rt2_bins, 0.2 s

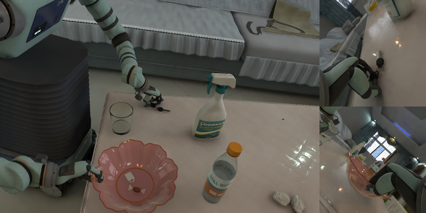R 474 -316 507, 59 26 -76, 70 31 64, 0, tips 12 32 104, 16 42 105, 3 43 104. L 534 119 442, 2 1 -100, -78 -62 -2, 10, tips 14 -23 89, 15 -54 90, 5 -37 57. Camera 665 -659 1127, -10 75 -65, 97 22 11

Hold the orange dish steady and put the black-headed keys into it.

0 128 128 128 128 128 128 255 128 128 128 128 128 128 128 128 128 129 128 136 128 128 128 255 128 128 128 128 128 128 128 128 125
